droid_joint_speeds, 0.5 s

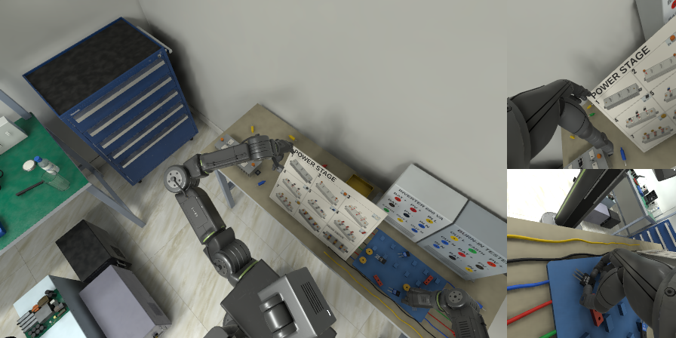R joints 98 62 -124 88 127 -69 -121, 450 -329 6, 18 -3 -98, -62 77 -13, 8, tips 15 24 91, 15 52 92, 5 37 55, -8 33 50, -18 33 45. L joints 145 78 -116 119 89 -81 40, 448 330 313, 0 0 -100, -100 0 0, 81, tips 13 10 103, 18 -89 104, 3 -90 105, -11 -90 102, -24 -88 86. Torso joints 678. Base. Camera 44 5 1211, 30 37 -88, 70 -71 -7

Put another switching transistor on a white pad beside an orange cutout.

[0.11, 0.06, 0.04, 0.07, -0.02, -0.11, 0.08, 1.00, 0.000, 0.000, 0.000, 0.000, -0.003, 0.001, 0.000, 0.002, -0.003, -0.002, 0.002, -0.002, 0.000, 0.002, -0.002, 0.00, 0.00, 0.00, 0.00, 0.00, 0.00, 0.00, 0.00, 0.000, 0.000, 0.000, 0.000, 0.000, 0.000, 0.000, 0.000, 0.000, 0.000, 0.000, 0.000, 0.000, 0.000, 0.000, 0.000, 0.000, 0.000, 0.000]
